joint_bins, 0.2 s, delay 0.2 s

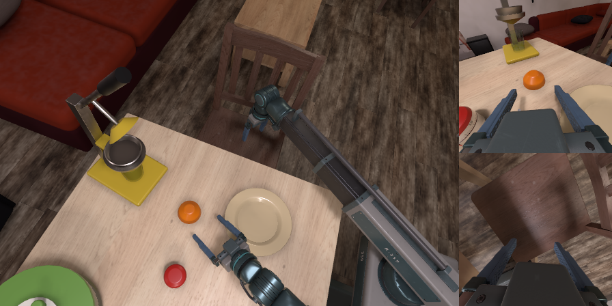R joints 34 120 160 0 -90 0, 614 -555 683, 0 0 -100, -56 -83 0, 80. L joints -23 4 29 12 -29 -15, 633 -100 808, 77 -43 -48, -50 -87 -1, 80. Torso joints 433. Camera 603 94 1648, 6 -48 -88, -93 -34 12

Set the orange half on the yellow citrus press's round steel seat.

128 128 128 128 128 128 255 129 132 132 129 125 128 255 128
